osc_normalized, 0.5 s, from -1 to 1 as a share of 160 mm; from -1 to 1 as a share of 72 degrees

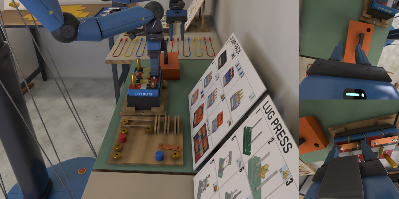R 529 -3 111, 0 0 -100, -10 -99 0, 71. L 636 218 161, -2 -41 -91, -100 4 0, 40. Base. Camera 513 -1028 570, -1 86 -51, 100 -1 -4

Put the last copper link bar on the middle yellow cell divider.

[0.001, 0.003, 0.008, 0.001, -0.001, 0.000, -0.83, 0.000, 0.000, 0.000, 0.000, 0.000, 0.000, 0.14, 0.000, 0.000, 0.000]
